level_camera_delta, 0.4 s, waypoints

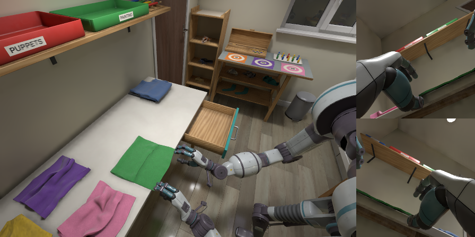R 34 822 563, -93 23 29, -21 -97 11, 56, tips 21 20 153, 30 96 154, 6 96 154. L -54 825 360, -84 24 49, 23 97 -9, 56, tips 21 -20 153, 30 -96 154, 6 -97 154. Base. Camera 1649, 3 68 73, 100 -4 0

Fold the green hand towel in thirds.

R494519513502500503501t500500500i500500500m500500500 L495522514501500503501t500500500i500500500
